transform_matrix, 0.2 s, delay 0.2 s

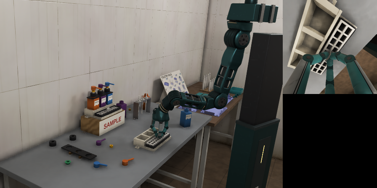R 243 346 50, 0 0 -100, -92 -39 0, 0, tips 0 -12 152, 6 3 149, -6 3 150. Base. Camera -847 1335 702, 76 -59 -28, -60 -80 6
matrix: 0.387 -0.922 -0.002 0.243 -0.922 -0.387 0.002 0.346 -0.003 0.001 -1.000 0.050; gripper: 0.000; thumb: 0.000 -0.012 0.152; index: 0.006 0.003 0.149; middle: -0.006 0.003 0.150
base: 0.000 0.000 0.000

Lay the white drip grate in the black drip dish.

matrix: 0.387 -0.922 -0.002 0.243 -0.922 -0.387 0.002 0.346 -0.003 0.001 -1.000 0.040; gripper: 0.021; thumb: 0.000 0.019 0.130; index: -0.010 -0.015 0.133; middle: 0.011 -0.016 0.133
